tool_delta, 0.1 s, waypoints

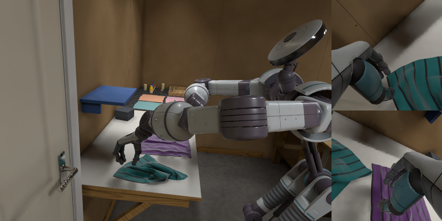R 63 554 1182, 0 100 0, -91 0 41, 42, tips 21 27 153, 30 89 155, 6 90 154. L -134 582 963, 0 100 -1, 95 0 -32, 34, tips 22 -31 153, 30 -85 155, 6 -85 154. Base. Camera 1509, 2 32 95, 100 -7 0

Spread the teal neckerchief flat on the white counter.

R500499500500500500501t500500500i500500500m500500500 L539501501500500513498t500499500i500501500m500501500 B500499500
